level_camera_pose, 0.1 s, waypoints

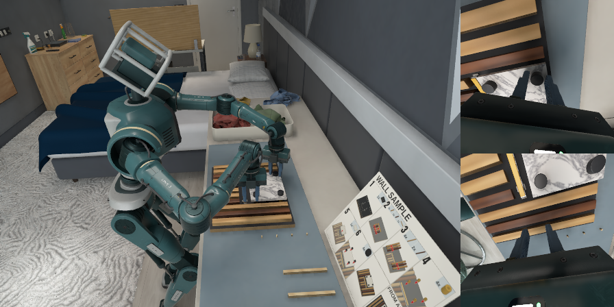R 39 736 864, 0 100 0, 100 0 1, 33. L 160 781 1081, 0 100 0, 92 0 -39, 32. Base. Camera 858, -3 53 85, 100 5 0
R510684466500600500600500501033 L540695520500600500592500461032 B500500500

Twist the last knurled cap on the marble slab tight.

R510684466500600500600500502033 L540695520500600500595500532032 B500501500
